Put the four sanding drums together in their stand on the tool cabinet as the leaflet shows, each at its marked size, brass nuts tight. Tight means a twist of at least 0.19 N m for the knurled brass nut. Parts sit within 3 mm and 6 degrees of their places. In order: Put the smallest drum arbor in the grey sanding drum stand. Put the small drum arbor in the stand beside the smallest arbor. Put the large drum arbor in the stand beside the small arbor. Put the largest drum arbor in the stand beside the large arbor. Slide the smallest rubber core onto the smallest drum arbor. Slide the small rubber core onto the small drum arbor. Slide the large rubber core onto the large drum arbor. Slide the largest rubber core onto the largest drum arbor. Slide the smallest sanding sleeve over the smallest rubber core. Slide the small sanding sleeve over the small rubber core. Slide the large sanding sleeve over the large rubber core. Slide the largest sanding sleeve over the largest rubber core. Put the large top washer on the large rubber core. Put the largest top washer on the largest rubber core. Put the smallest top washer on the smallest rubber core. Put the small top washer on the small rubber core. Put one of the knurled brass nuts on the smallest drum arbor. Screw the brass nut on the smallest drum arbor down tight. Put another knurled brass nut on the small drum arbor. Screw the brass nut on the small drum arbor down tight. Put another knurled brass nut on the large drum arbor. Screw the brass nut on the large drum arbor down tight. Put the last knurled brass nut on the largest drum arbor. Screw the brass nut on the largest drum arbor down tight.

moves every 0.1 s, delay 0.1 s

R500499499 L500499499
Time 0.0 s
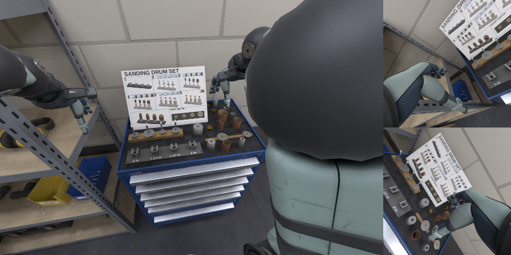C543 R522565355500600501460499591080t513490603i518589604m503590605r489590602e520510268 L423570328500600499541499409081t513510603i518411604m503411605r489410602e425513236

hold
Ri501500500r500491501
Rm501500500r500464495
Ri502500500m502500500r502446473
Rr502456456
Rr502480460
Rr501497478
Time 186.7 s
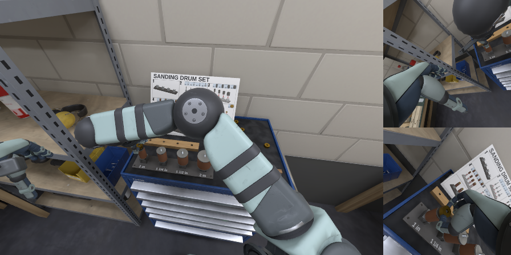C543 R449611339500600501511499599011t514523590i515555591m505538553r492536547e504541300 L421571287500600500540500409081t513510603i518411604m503411605r489410602e402522205

hold
Rt500505498i501493497e499498497
R501500499500499500500t500501500i500499500
Rt500499500i500501500
R502500499499496500500e503496500
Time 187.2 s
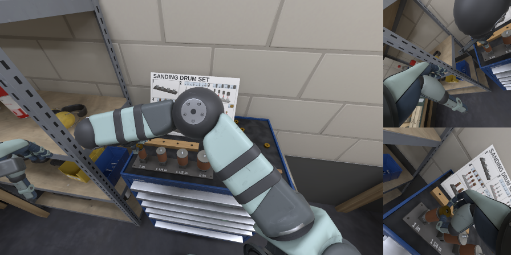C543 R448611339500600501510499599011t514523591i514555591m505538553r492536547e504540299 L421571286500600500540500409081t513510603i518411604m503411605r489410602e402522204

R501499500500480500500t500498500i500501500e518483502
R501499499500462501500i500501500
R502499498499454501500t499495501i499504500
R502499499499453501500t499496500i499505500
R502499500500453501500i500503499
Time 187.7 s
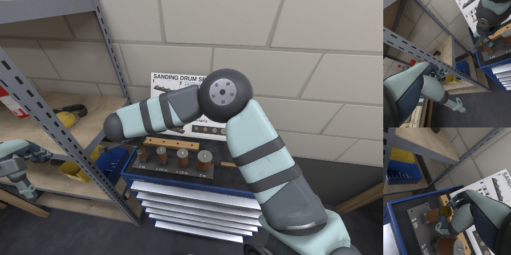C543 R448612339501600500463500593015t514520591i514558592m505538553r492536547e517533304 L421571286500600500540500409081t513510603i518411604m503411605r489410602e402522205

R500499500500453501500t500500499m500499503r500499502
R500500500500453501500m500499506r500498505
R501500500500453501500t501501500m500499506r500498505
R501499500499453501500i500500501m500500505r500499505
R501499500499454501500m500500504r500500504
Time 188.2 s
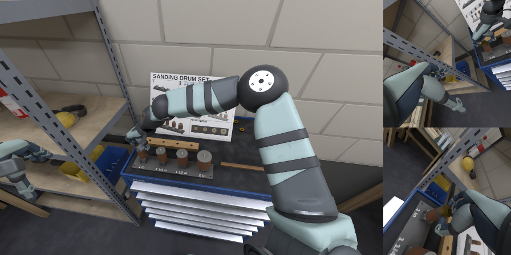C543 R448612338500600501404500529018t513517590i514561591m505536558r492534551e535536313 L420571286500600500540500409081t513510603i518411604m503411605r489410602e401523204

R501499500500454501500r500500503
R500500500500453501500r500500502
R500500499500453500500
R501500498500457500500
R501499498499474500500
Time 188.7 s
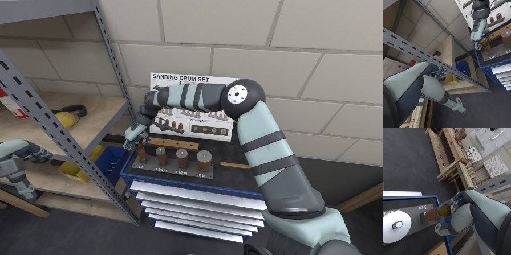C544 R448611339500600501417500444018t514518591i514561592m505536562r492534555e526545316 L421571286500600500540500409081t513510603i518411604m503411605r489410602e401522204

R502499498499491500500
hold
hold
hold
hold
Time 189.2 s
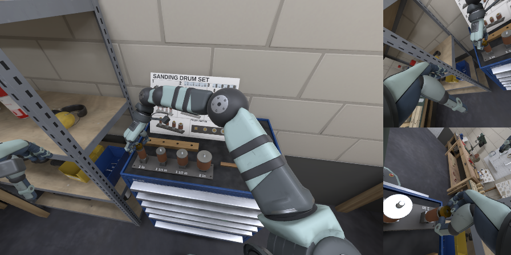C543 R448611338500600500433500426018t514518591i514561592m505536562r492534555e520549316 L421571286500600500540500409081t513510603i518411604m503411605r489410602e401523204

R500500500t500504500i500496500
R501499500t500505500i500495500
Rt501505500i501495500
R502499499i501495500
Rt500498499i500499499
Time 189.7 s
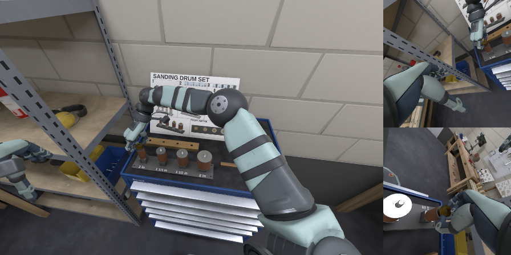C544 R448611339500600500433500426012t514522591i514557592m505536562r492534555e520549316 L421571286500600500540500409081t513510603i518411604m503411605r489410602e401523204

Rt500501498i501495497m500500499r500500499
Rt500506497i501492496m500500497r500500498
R501499499500503500500t501510497i502491496
R502499499500520500500i501492497m500500497r500500498
R502499499501538500500t501510497i501490497m500500497r500500498
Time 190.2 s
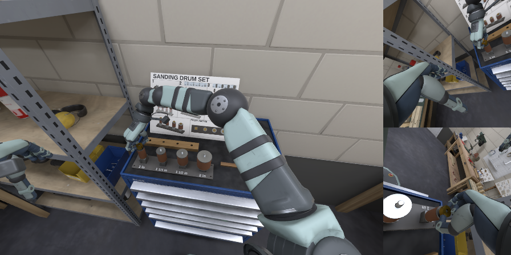C544 R448611338500600500431500427011t514522590i515555591m505536560r492534553e521549316 L421571286500600500540500409081t513510603i518411604m503411605r489410602e401523204

R503499499501545500500i501490496r500500498
R503499499500546500500i502489496m500500497r500500498e526486499
R502499499500547499500t502510496r500500498
R501500499500547499500
R501500499501547500500m500500498r500500498
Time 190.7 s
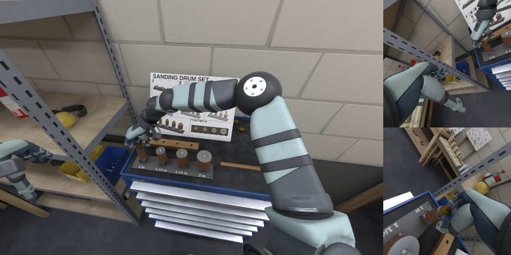C543 R448611339500600500400500500010t514522591i515555592m505537556r492534551e534539315 L421571286500600500540500409081t513510603i518411604m503411605r489410602e401523204

R502500498501547500500
R501500498500547499500e473491486
R501500498500547499500m500501499r500501499
R500500499500548499500
R500500498500548499500
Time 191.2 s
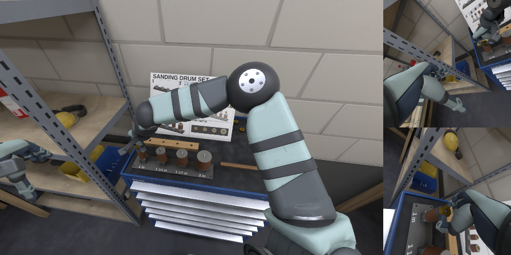C543 R448611339500600500445500583011t514523591i515555592m505537553r492534548e520533305 L421571286500600500540500409081t513510603i518411604m503411605r489410602e401522204

R501500498500547499500
R501500498500544499500r500501499
R501500497500528500500
R501500497500510500500
R502500499500502500500
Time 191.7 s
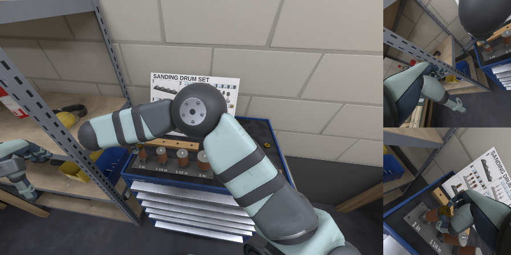C543 R449611339500600500510500599011t514523591i515555592m505537553r492536547e503537296 L421571286500600500541500409081t513510603i518411604m503411605r489410602e402522205

hold
hold
hold
R500500499500499500500t500506498i501494498
R501500499500498500500t500501500i500499500
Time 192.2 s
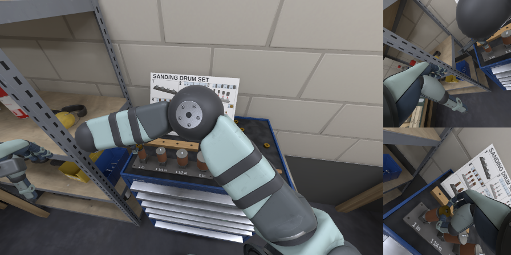C543 R448611339500600501511499599011t514523591i515555592m505537553r492536547e502537296 L421571286500600500540500409081t513510603i518411604m503411605r489410602e401522204

Rt500499500i500501500
R501500499500496500500
R501500500500480500500t500498500i500501500
R502499500499463500500t500498500
R503498500499455501500t500494501i500504500
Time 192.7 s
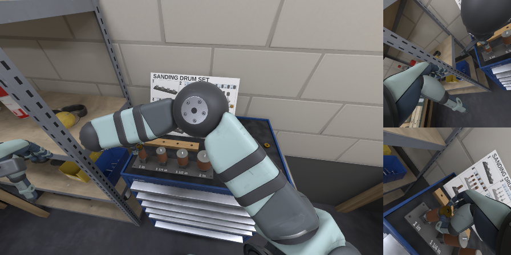C543 R448612339501600500488500599014t514521591i514557592m505537553r492536547e512534301 L421571286500600500540500409081t513510603i518411604m503411605r489410602e402522205

R503499500500453501500t499496500i499505499m500499504r500499504
R502499500500453501500t499498499m500500505r500498505
R500499500499453501500m500500505r500498505
R500500500499453501500t500501500i500500499m500500505r500499505
R501500501500454501500i500499500m500500504
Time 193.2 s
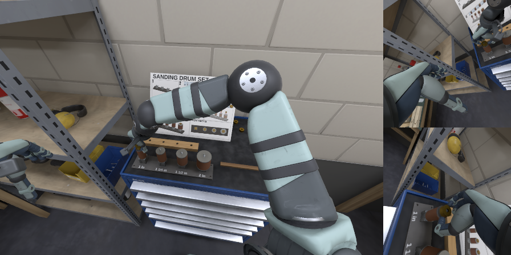C543 R448612338501600500421501561020t513517590i514562592m505537558r492534552e529533309 L420571286500600500540500409081t513510603i518411604m503411605r489410602e401523204

R501500500500453501500
R501499500500453501500m500500502
R501499500500454501500
R501500499499454500500
R500500499499453500500
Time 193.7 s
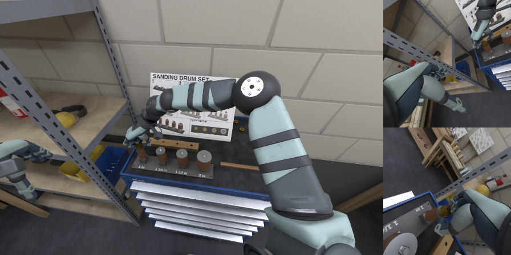C543 R448611339500600500405500468018t513518591i514561591m505537562r492533555e529542316 L420571286500600500540500409081t513510603i518411604m503411605r489410602e401523204

R500499499500456501500
R501499499500474500500
R502500498500491500500
hold
hold
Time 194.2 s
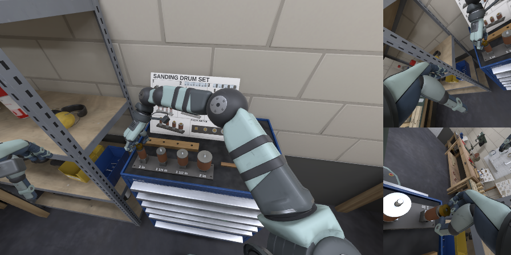C544 R448612339500600500433500426018t513518591i514561591m505537562r492533555e521549316 L421571286500600500540500409081t513510603i518411604m503411605r489410602e402522204

hold
hold
R501499500t501503500i501497500
Rt501505500i501495500
hold
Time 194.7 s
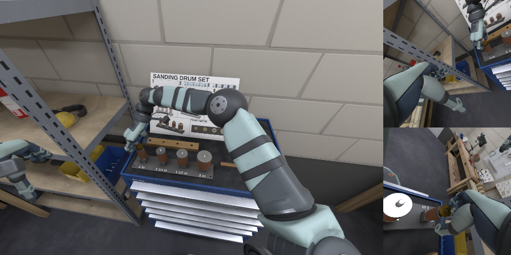C544 R448611339500600500433500426018t514518591i514560591m505537562r492533555e520549316 L421571286500600500540500409081t513510603i518411604m503411605r489410602e401523204

hold
Rt500501500i500501500
Rt500500499i500496499m500500499
Rt500504497i501493497m500500497r500500498
R502500499500504500500t500507497i501490496
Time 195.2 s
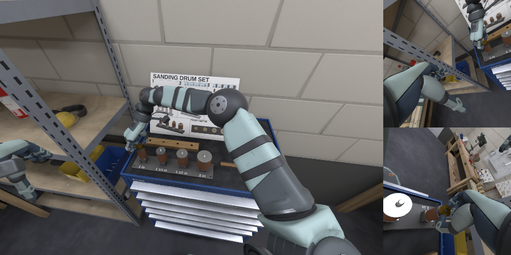C543 R448611339500600500433500426012t514522591i514557592m505537562r492533555e520549316 L421571286500600500540500409081t513510603i518411604m503411605r489410602e401523204

R502499499500520499500m500500497r500500497
R502499499500537499500t501509497i501491497m500500497
R503499498500545500500t502510497i502490497r500500498e532481500
R503499498501547500500i502490496m500500497r500500498
R502499499501547500500r500500498
